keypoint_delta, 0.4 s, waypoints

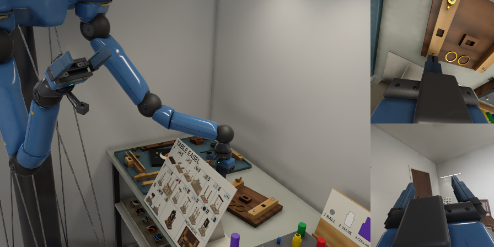R -212 213 858, 62 -59 -51, -64 0 -77, 94. L 172 855 1370, -1 100 0, 76 1 -65, 3. Base. Camera 943, 1 40 92, 100 -3 0

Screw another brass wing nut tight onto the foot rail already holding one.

R500500500 L501505500497499503504500498 B500500500
